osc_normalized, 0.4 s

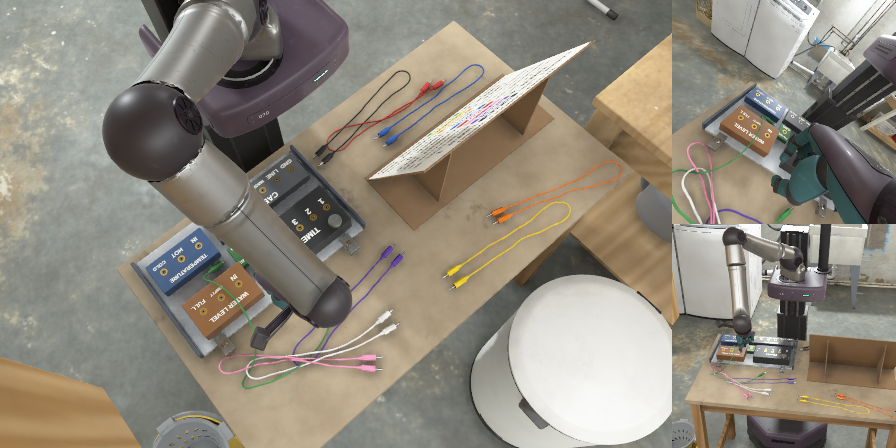R 357 -191 130, 0 -9 -100, -100 -4 0, 11, tips 15 29 124, 15 66 125, 6 44 74, -10 41 66, -21 39 60. Base. Camera 677 -249 1149, -33 21 -92, 63 77 -5

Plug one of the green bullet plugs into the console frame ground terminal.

[-0.146, -0.243, -0.023, -0.094, 0.045, 0.446, 0.76, 0.000, 0.000, 0.000, 0.000, 0.000, 0.000, 0.000, 0.000, 0.000, 0.000, 0.000, 0.000, 0.000, 0.000, 0.000, 0.000, 0.000, 0.000]
